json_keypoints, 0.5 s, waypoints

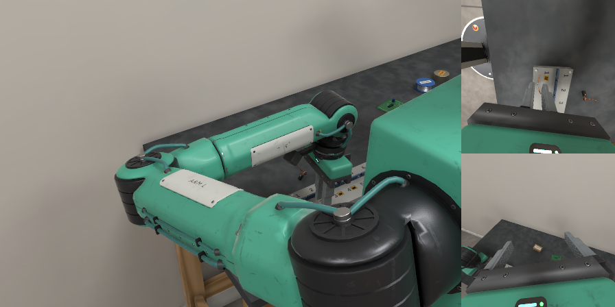R 441 -420 1337, 87 17 -47, 29 -93 21, 110. L 426 -83 903, 1 3 -100, 97 -26 0, 15. Camera -109 493 1601, 67 -44 -59, -58 -81 -6
{"right": {"points": [336.8, -439.5, 1394.1, 421.7, -358.9, 1323.8, 459.6, -480.3, 1350.7]}, "left": {"points": [425.2, -87.5, 1023.2, 442.9, -88.0, 903.2, 409.1, -78.9, 903.3]}}

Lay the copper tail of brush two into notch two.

{"right": {"points": [337.4, -438.8, 1394.4, 422.2, -358.2, 1324.1, 460.2, -479.6, 1351.1]}, "left": {"points": [425.0, -87.0, 1003.3, 442.5, -88.6, 883.3, 409.4, -77.1, 883.4]}}
